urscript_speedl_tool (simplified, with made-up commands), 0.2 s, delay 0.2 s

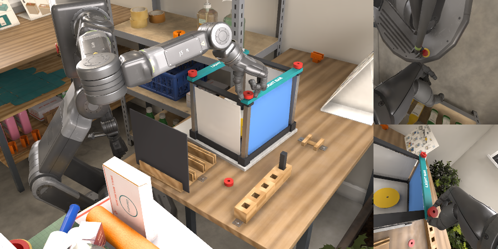R 157 559 976, 3 100 0, 98 -3 20, 17, tips 17 20 125, 16 60 126, 6 44 75, -10 40 66, -21 39 59. L -419 1240 1624, -10 68 73, -30 -72 63, 27, tips 15 -17 124, 15 -76 126, 7 -44 74, -10 -40 66, -21 -39 59. Base. Camera 1629, -3 56 83, 100 5 0

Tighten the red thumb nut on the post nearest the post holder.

right: speedl(in_tool([0.000, 0.000, 0.000, 0.00, 0.00, 0.00]), a=5)
right: rq_move(255)
right: set_thumb([0.001, 0.021, -0.017])
right: set_index([0.005, -0.023, -0.018])
right: set_middle([0.000, 0.001, -0.011])
right: set_ring([0.000, 0.003, -0.009])
right: set_little([0.005, 0.000, -0.007])
left: speedl(in_tool([0.000, 0.000, 0.000, 0.00, 0.00, 0.00]), a=5)
left: rq_move(183)
left: set_thumb([0.000, 0.000, 0.000])
left: set_index([0.000, 0.000, 0.000])
left: set_middle([0.000, 0.000, 0.000])
left: set_ring([0.000, 0.000, 0.000])
left: set_little([0.000, 0.000, 0.000])
set_base([0.000, 0.000, 0.00])
